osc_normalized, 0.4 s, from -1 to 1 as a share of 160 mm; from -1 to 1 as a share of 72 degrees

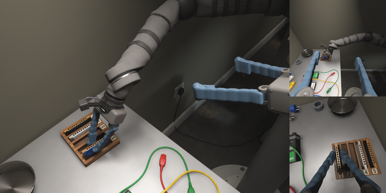R 712 54 54, 42 31 -85, 59 -81 0, 17. L 404 144 415, 60 -67 -44, -78 -61 -13, 124. Camera 581 521 805, -4 -66 -75, -100 7 -1

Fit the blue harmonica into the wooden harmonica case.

[-0.006, -0.006, -0.030, 0.000, 0.003, 0.000, 0.84, 0.000, 0.000, 0.000, 0.000, 0.000, 0.000, -1.00]
